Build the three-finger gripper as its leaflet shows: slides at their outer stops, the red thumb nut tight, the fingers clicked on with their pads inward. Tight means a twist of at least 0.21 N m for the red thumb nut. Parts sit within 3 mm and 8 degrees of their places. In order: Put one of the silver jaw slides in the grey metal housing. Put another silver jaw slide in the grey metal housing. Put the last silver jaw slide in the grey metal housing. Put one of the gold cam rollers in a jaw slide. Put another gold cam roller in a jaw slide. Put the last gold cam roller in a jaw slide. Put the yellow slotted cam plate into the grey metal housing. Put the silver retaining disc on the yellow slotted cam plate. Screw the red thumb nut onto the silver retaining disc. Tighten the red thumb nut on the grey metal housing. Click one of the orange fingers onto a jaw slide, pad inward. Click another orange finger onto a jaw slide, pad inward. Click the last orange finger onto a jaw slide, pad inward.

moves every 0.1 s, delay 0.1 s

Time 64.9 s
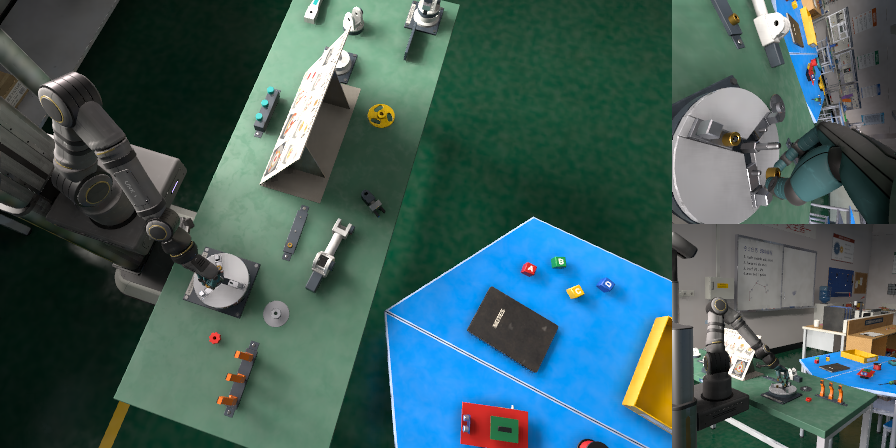C571 R415784304481591462590500455003t513528604i514550605m506537556e368686378

hold
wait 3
R500502500499500499500
R500505500498500497500
R500508500
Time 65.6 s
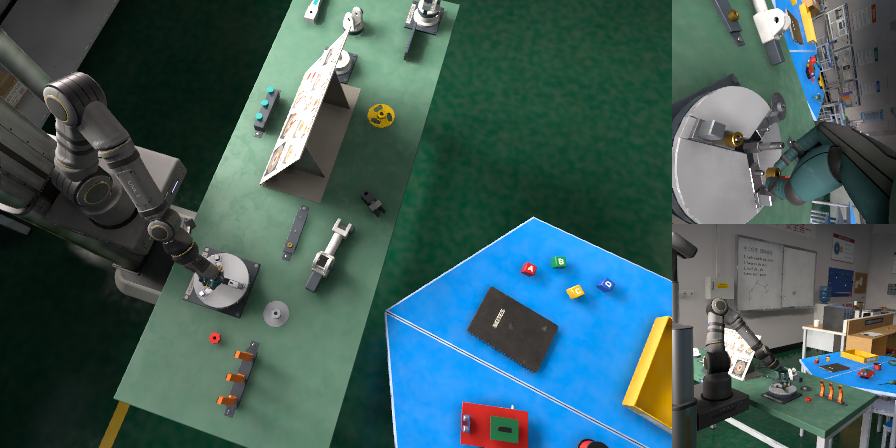C571 R415784304481591462589499455003t513528604i514550605m506537556e369686379

R500508499
R500508499
R500508499
R500506499t502506499
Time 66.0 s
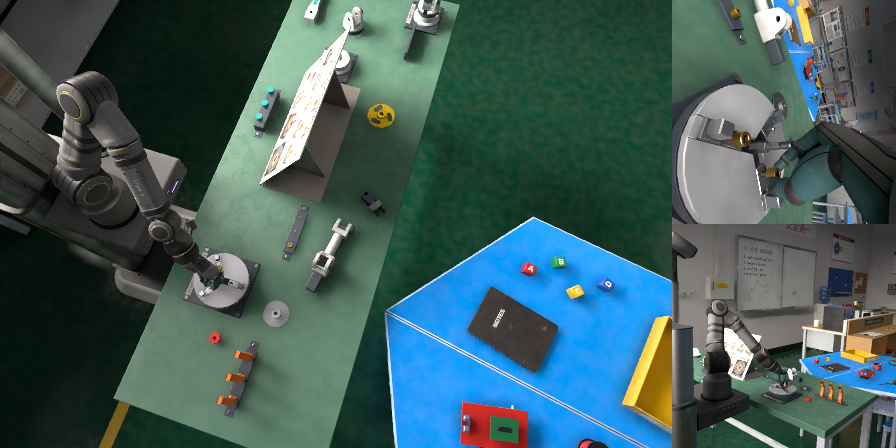C571 R415787304484590461589496455003t513528604i514550605m506537556e373689382

R500504499
R500502499
hold
hold
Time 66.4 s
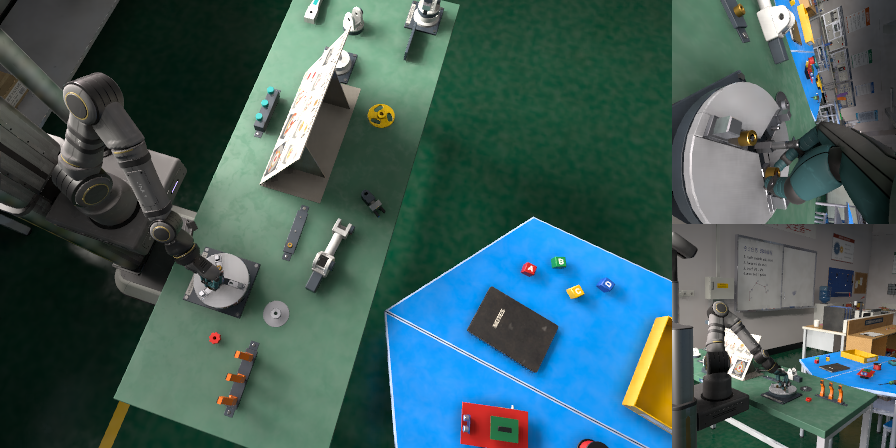C571 R415789304484590461589496455003t514528604i514550605m506537556e375691382

hold
R500501500t500503499i500497499
Rt500500499i500499500
Rt500499500i500501500
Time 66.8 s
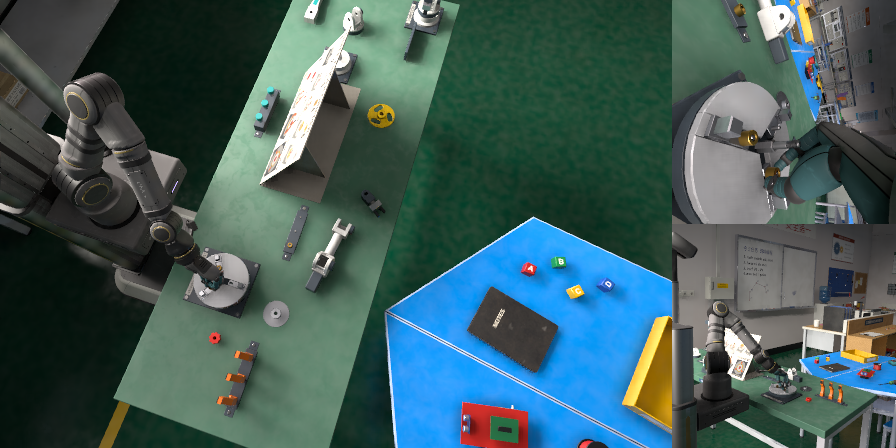C571 R415789304484590461589496455003t514528604i513550605m506537556e375691382

Rt500498500i500502500
R500499499t501497501i500502500
R500496499t501496501i500503500
R500491499t501492500i500506500m500500502
R501486500501501499500t499494500m500500504
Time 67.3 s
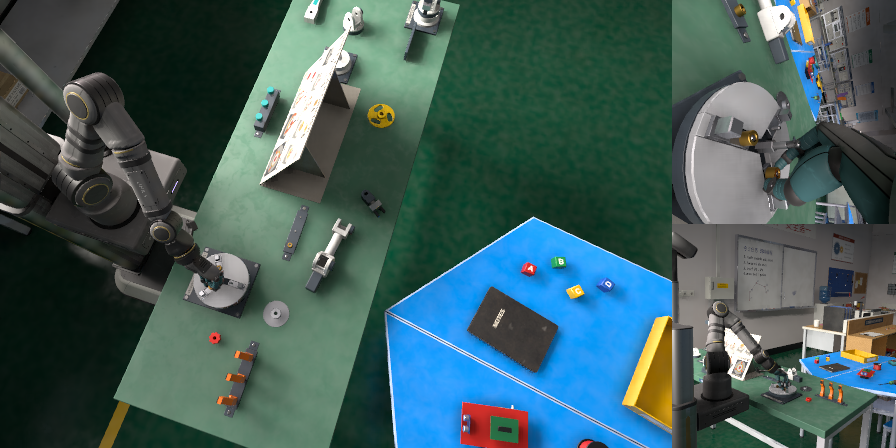C571 R415789304483590461589496455007t514525605i513553606m506537556e375691382

R504480501505505497500t499496500m500500504
R508474502509509495500t499499500i499502500m500500504
R516469505512513493500
R524468510513514492500
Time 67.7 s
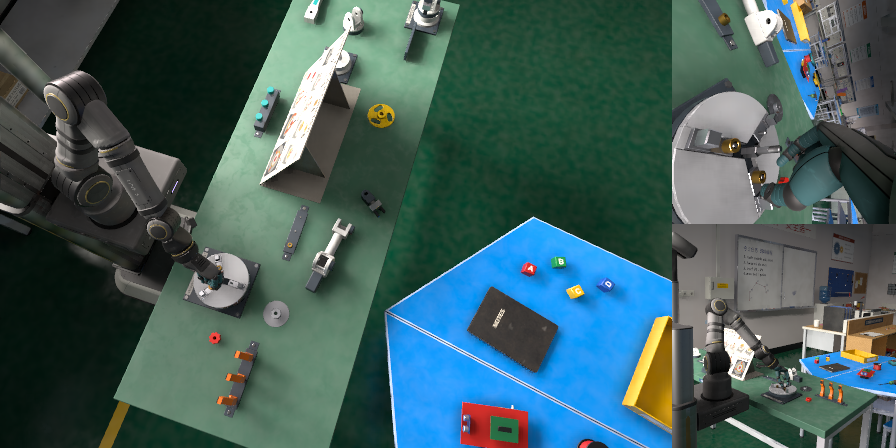C571 R416782305484593466587496450015t513519605i513558606m506537560e367685378

R533475516513515492500
R540484521513515491500
R544495523513515491500
R545504525512514490500
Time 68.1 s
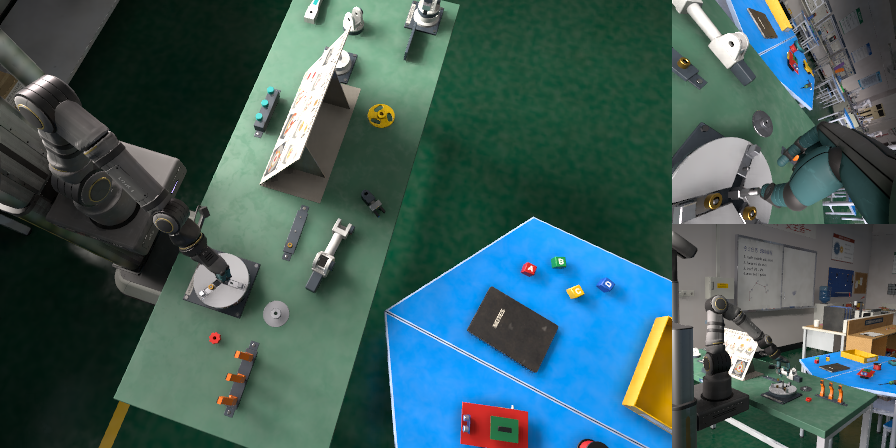C571 R426773310489598483576497435015t513520605i513559606m506537562e360682373

R544512525511514489500
R543516525511514488500
R542519525511515487500
R541520525510514487500
